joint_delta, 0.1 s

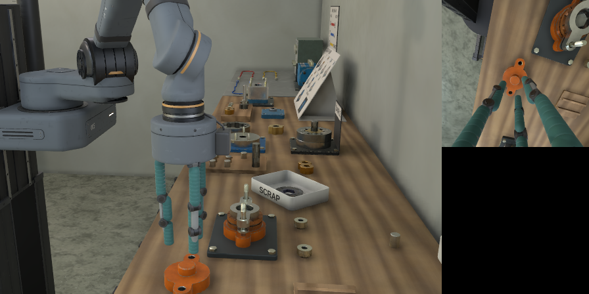R joints 17 37 35 108 -11 42 -35, 423 -343 935, 1 -1 -100, 50 87 0, 43. Torso joints 803. Base. Camera 549 -1054 1295, -9 96 -28, 100 10 0

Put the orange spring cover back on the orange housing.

R498502507502502490503501 B500500500
